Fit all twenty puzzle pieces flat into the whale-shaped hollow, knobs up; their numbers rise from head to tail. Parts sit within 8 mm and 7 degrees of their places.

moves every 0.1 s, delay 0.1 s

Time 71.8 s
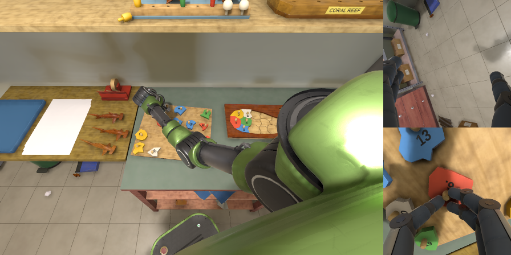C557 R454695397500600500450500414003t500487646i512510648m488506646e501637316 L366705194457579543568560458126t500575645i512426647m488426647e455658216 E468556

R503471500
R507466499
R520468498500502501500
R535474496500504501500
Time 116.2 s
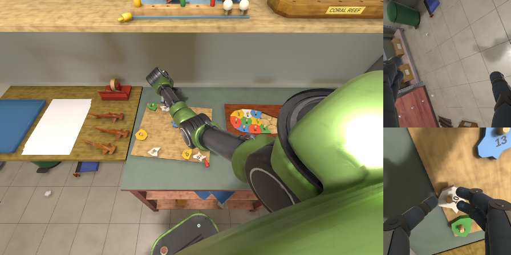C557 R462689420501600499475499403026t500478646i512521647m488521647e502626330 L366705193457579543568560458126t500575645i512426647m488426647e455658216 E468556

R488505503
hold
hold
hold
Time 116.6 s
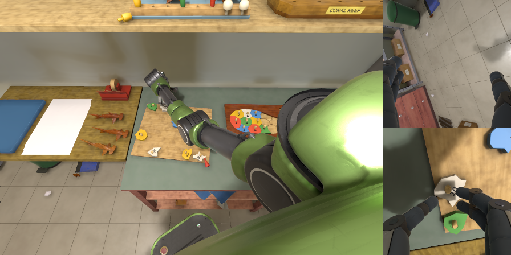C557 R459690421500600500484500401026t500478646i512521647m488521647e501625331 L366705193457579543568560458126t500575645i512426647m488426647e455658216 E468556

hold
R501499499
hold
R502502499t500506500i500494500m500495500
R502507499
R502511498t500506500i500494500m500495500
R502514498t500506500i500494500m500494500
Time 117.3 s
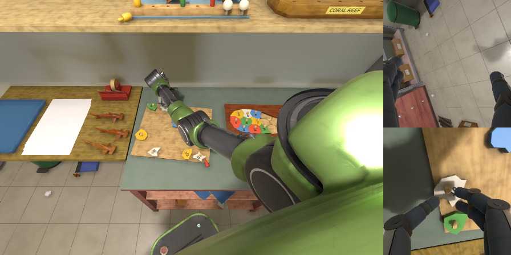C557 R459691421500600500484500401017t500483646i512517647m488518647e501625331 L366705193457579543568560458126t500575645i512426647m488426647e455658216 E468556

R502513499t500506500i500494500m500494500
R501510499t500506500i500494500m500494500
R501506500t500506500i500494500m500494500
R501503499t500501500i500499500m500494500
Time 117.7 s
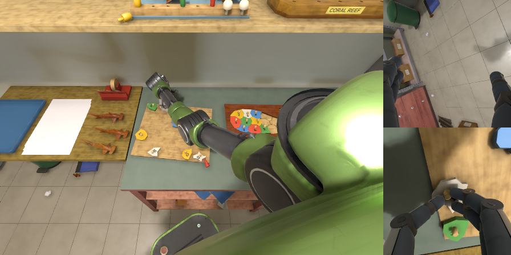C557 R459695421500600500484500401006t500489646i512512647m488511647e501625331 L366705193457579543568560458126t500575645i512426647m488426647e455658216 E468556

Rt500500499i500499499m500494500
Rt500504498i500495498m500499499
R501502499t500506498m500500499
hold
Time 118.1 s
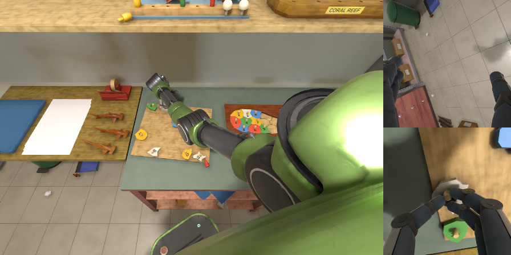C557 R459696421500600500484500401003t500489646i512512647m488506647e501624331 L366705194457579543568560458126t500575645i512426647m488426647e455658216 E468556

hold
Rt500504499
hold
R501496498
R501486498
R502476498500501500500
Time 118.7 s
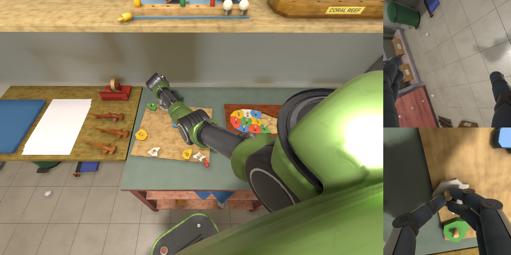C557 R459694421500600500484500401002t500490646i512513648m488507646e501625331 L366705193457579543568560458126t500575645i512426647m488426647e455658216 E468556

R505467499500503500500
R513467497500510500500
R526472494500521500500
R539479492500533500500
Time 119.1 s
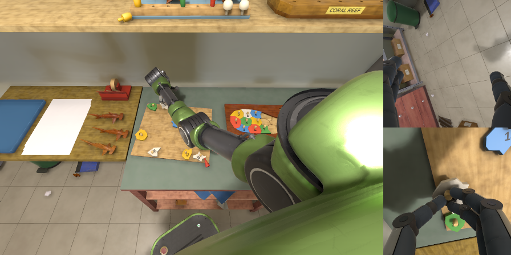C557 R462686421500600500476500403002t500490646i512513648m488507646e503627329 L366705193457579543568560458126t500575645i512426647m488426647e455658216 E468556

R550484491500543499500
R557488489499551499500
R560490489499557499500
R562492488499561499500
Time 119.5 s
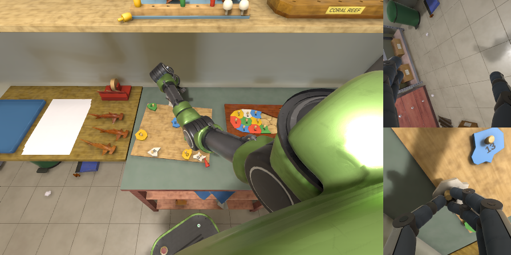C557 R478681418500600499433499426002t500490646i512513648m488507646e507630329 L366705193457579543568560458126t500575645i512426647m488426647e455658216 E468556

R561494488500563498500
R561494488503562500500
R561494487509558503500
R562495486518553507500
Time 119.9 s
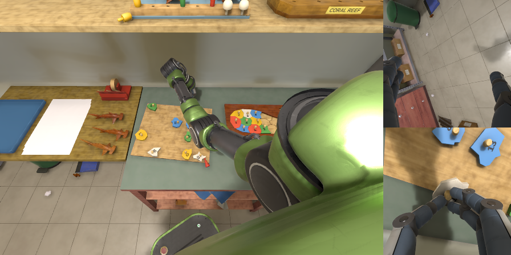C557 R496680415499600503402500481002t500490646i512513648m488507646e513631330 L366705193457579543568560458126t500575645i512426647m488426647e455658216 E468556

R562495485527548511500
R560495484533546514500
R557494484534546518500
R552494485532547522500
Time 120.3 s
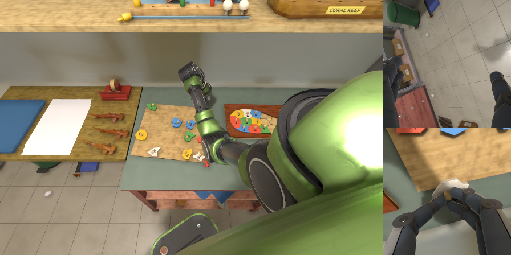C557 R516678411494592539408479534002t500490646i512513648m488507646e525644317 L366705193457579543568560458126t500575645i512426647m488426647e455658216 E468556

R547495487528548526500
R543496489523549530500
R538496491519550533500
R535496492514550535500
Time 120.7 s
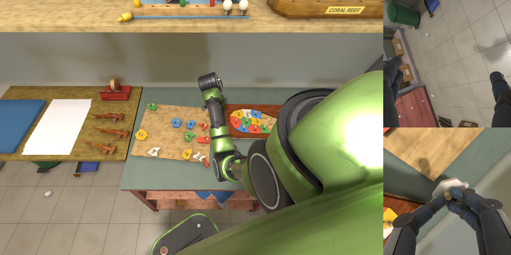C557 R528677409494578562441447561002t500490646i512513648m488507646e533652304 L366705194457579543568560458126t500575645i512426647m488426647e455658216 E468556

R532497492510550536500
R531497493506550537500
R530499493502550537500
R530499494498550537500
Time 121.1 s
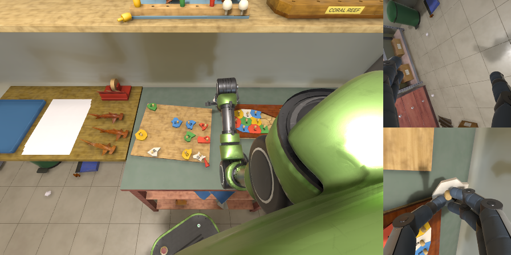C557 R537676407501571570502430571002t500490646i512513648m488507646e538653299 L366705194457579543568560458126t500575645i512426647m488426647e455658216 E468556

R531501493493550537500
R533501494490550536500
R536502494486550535500
R539502494482551533500
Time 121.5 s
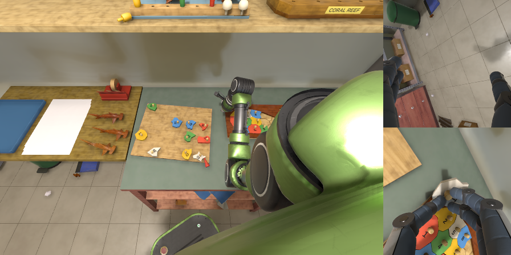C557 R549677405508580559568452556002t500490646i512513648m488507646e543653301 L366705194457579543568560458126t500575645i512426647m488426647e455658216 E468556

R543502493479551531500
R549503492475551528500
R555503491472551524500
R561504491469550519500
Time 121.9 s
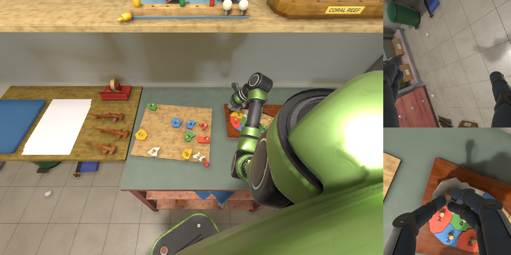C557 R562678403508593536596484523002t500490646i512513648m488507646e550649309 L366705194457579543568560458126t500575645i512426647m488426647e455658216 E468556

R566505490466550514500
R568505489470552510500
R567506488480555506500
R562506488490555502500
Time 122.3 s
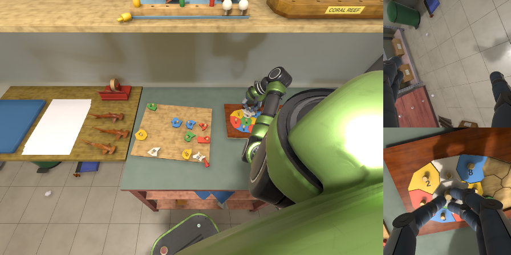C557 R582680399504600500596496472002t500490646i512513648m488507646e561642317 L366705193457579543568560458126t500575645i512426647m488426647e454658216 E468556

R556507488497553499500
R549510489500547498500
R541514491501539498500
R530519493501528498500
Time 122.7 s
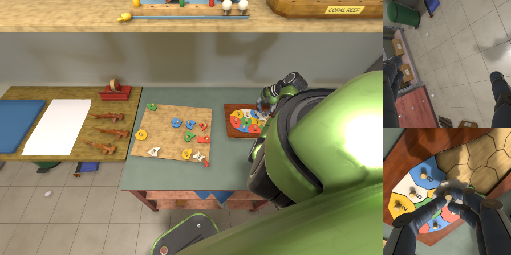C557 R599684397503600495565495424002t500490646i512513648m488507646e565643314 L366705194457579543568560458126t500575645i512426647m488426647e454658216 E468556

R518523495
R508520497
R503513498
hold
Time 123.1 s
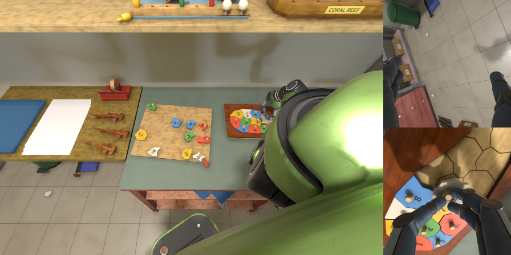C557 R602690396503600495558494419002t500490646i512513648m488507646e565644312 L366705194457579543568560458126t500575645i512426647m488426647e454658216 E468556

hold
hold
hold
R500499499501499500500
R500500499502497501500
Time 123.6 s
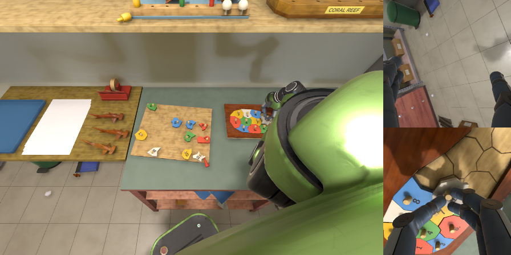C557 R603691396504600495558494419002t500490646i512513648m488507646e565644311 L366705194457579543568560458126t500575645i512426647m488426647e454658216 E468556

R500501498503496501500t500503499i500493498
R500503498
R500505498
R500506499
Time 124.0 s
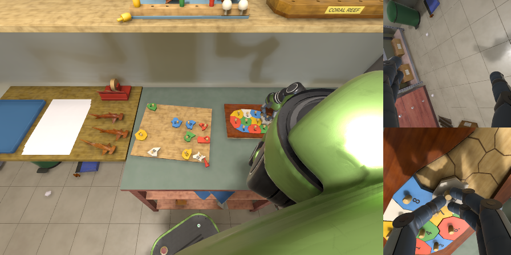C557 R603692396503600498561497421002t500490646i512512648m488507646e565645311 L366705194457579543568560458126t500575645i512426647m488426647e454658216 E468556

R499507498500499500500
R499507498
R499507498500498500500
R499506498
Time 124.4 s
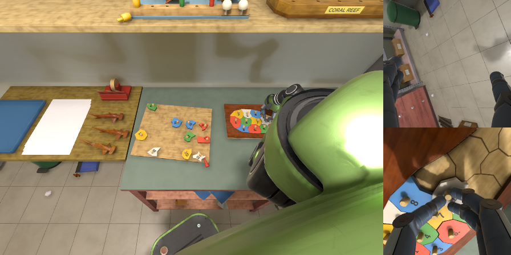C557 R602694395503600498562496421002t500490646i512512648m488507646e565645310 L366705194457579543568560458126t500575645i512426647m488426647e454658216 E468556

R500505499501499501500
R500502498502500502500
R500501498502500503500
hold
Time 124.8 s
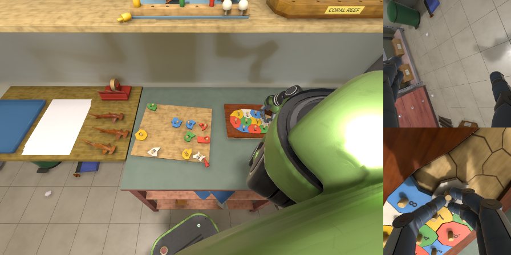C556 R603695396501600500562499422002t500490646i512512648m488507646e565645310 L366705194457579543568560458126t500575645i512426647m488426647e454658216 E468556

hold
hold
hold
R500499499500500500500
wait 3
R500499499
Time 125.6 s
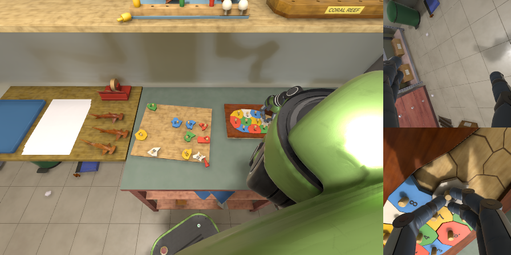C557 R603695395501600500562499422003t500489646i512513648m488507646e565645310 L366705194457579543568560458126t500575645i512426647m488426647e454658216 E468556

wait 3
R500500499t500502499i500495498
R500501499t500501500i500499500
R500502499t500499500i500501500m500501500
Rt500498500i500502500m500503500
Rt500496500i500504500m500504500
R500498499t500495500i500505500m500505500
R500489498t500489499i500510499m500511500
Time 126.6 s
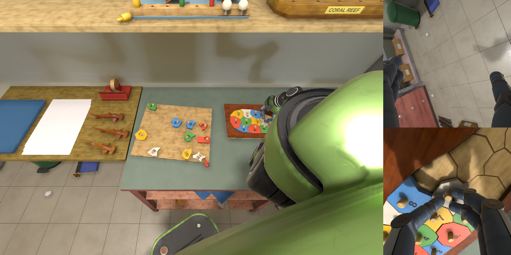C557 R603696395500600500562499422010t500486646i512516648m488511646e565645310 L366705194457579543568560458126t500575645i512426647m488426647e454658216 E468556

R498478498501499500500i500506499m500510501
R490472494501498500500t500494500
R478472490500496500500t500498500m500504500
R460476483500493501500m500502500
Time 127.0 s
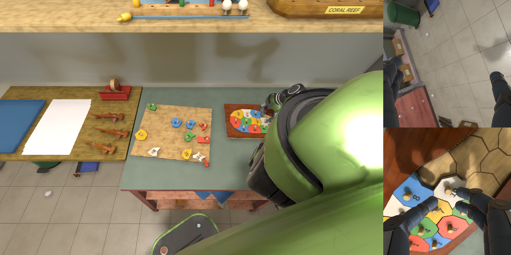C557 R599688394501600500564500423026t500477646i512522647m488520647e564646309 L366705194457579543568560458126t500575645i512426647m488426647e454658216 E468556

R444481477500489501500i500499500
R429486471500486501500
R420490467500483500500
R415494465500481500500
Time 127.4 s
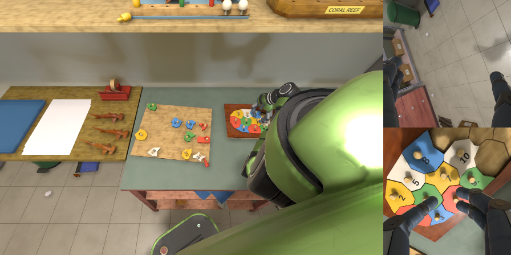C557 R581684387500600501573500431026t500478646i512521647m488521647e555651301 L366705194457579543568560458126t500575645i512426647m488426647e454658216 E468556

R413496464500479500500
R413498463499477501500
R413499463499476501500
R413503463499474501500
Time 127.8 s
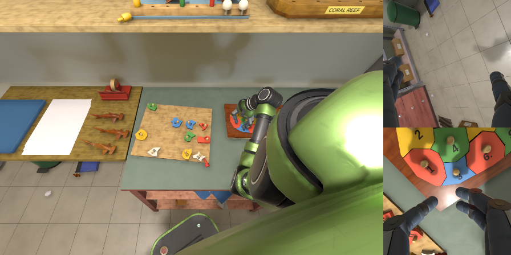C557 R555683376501600501587500450026t500478646i512521647m488521647e545656290 L366705194457579543568560458126t500575645i512426647m488426647e455658216 E468556

R413507464500473501500
R418512466500474501500
R425516469500475501500
R440516475500480501500
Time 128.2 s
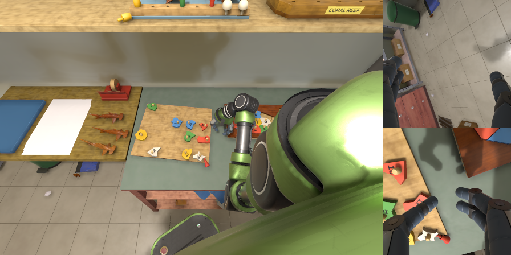C556 R529686366501600501597500475026t500477646i512521647m488521647e540658280 L366705194457579543568560458126t500575645i512426647m488426647e455658216 E468556

R455514482500485501500
R473509489500491501500
R487505494
hold
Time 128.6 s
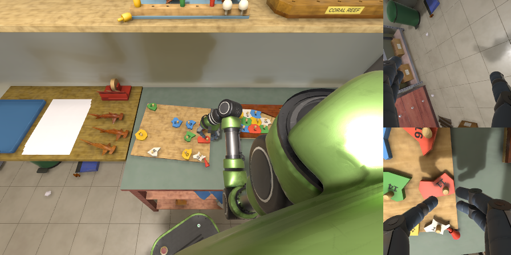C556 R518690361500600501599500489026t500477646i512521647m488521647e539658276 L366705194457579543568560458126t500575645i512426647m488426647e455658216 E468556

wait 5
R501500500
hold
hold
R501500500
hold
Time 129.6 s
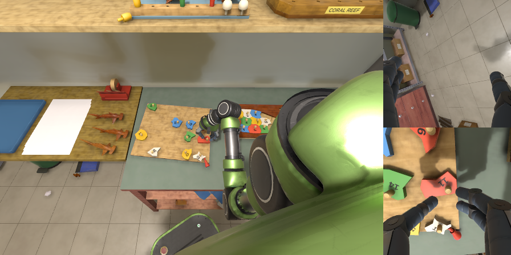C556 R518690361500600500599500489026t500477646i512521647m488521647e539658276 L366705194457579543568560458126t500575645i512426647m488426647e455658216 E468556

hold
R501505499500499500500t500506500i500494500m500495500
R501510499
R501514499t500506500i500494500m500495500
R501515499t500506500i500494500m500495500
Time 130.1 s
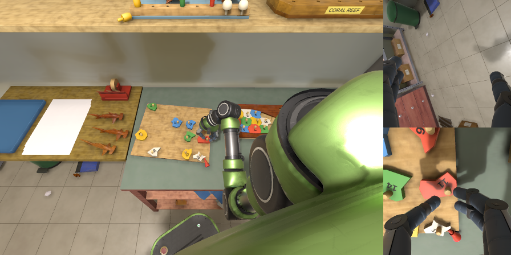C556 R518692361500600500599500490016t500483646i512516647m488516647e539658276 L366705194457579543568560458126t500575645i512426647m488426647e455658216 E468556

R501513499t500506500i500494500m500495500
R501510499t500506500i500494500m500495500
Rt500506500i500493500m500495500
Rt500500499i500499499m500495500
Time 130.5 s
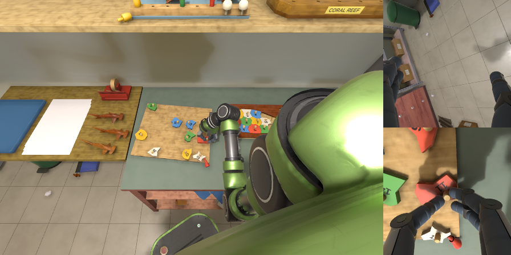C556 R518696361500600500599500490006t500488646i512511648m488511647e539658275 L366705194457579543568560458126t500575645i512426647m488426647e455658216 E468556

Rt500500499m500495500
Rm500495500
Rt500505499i500495499m500499499
hold
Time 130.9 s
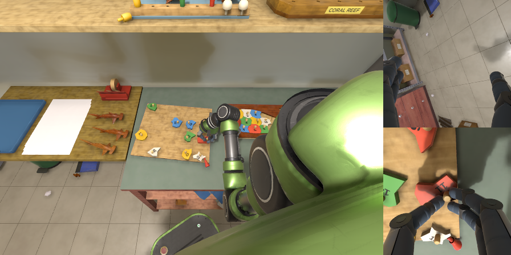C556 R518696361500600500599500490004t500488645i512511647m488506647e539658275 L366705194457579543568560458126t500575645i512426647m488426647e455658216 E468556

hold
hold
R500491499
R501481500
